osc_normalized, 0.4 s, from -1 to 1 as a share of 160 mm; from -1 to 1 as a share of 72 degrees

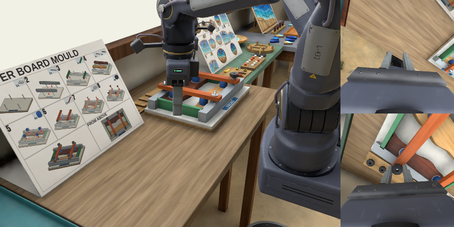R 568 -214 107, 0 0 -100, -67 74 0, 29. L 331 298 192, 0 0 -100, 48 -88 0, 31. Base. Camera 5 892 515, 45 -77 -45, -86 -50 0

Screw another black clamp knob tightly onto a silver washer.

[-0.001, 0.004, -0.001, 0.000, 0.000, -0.327, 1.00, 0.000, 0.000, 0.000, 0.000, 0.000, 0.000, 0.44, 0.000, 0.000, 0.000]
